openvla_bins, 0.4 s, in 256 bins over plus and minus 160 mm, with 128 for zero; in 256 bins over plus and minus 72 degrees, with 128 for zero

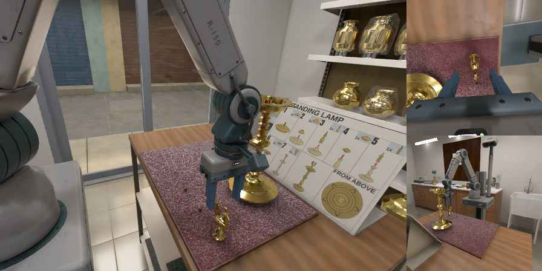R 46 143 462, -6 91 40, -87 14 -47, 60. Camera 447, 6 -92 -40

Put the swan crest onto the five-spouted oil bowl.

125 174 148 128 128 128 139
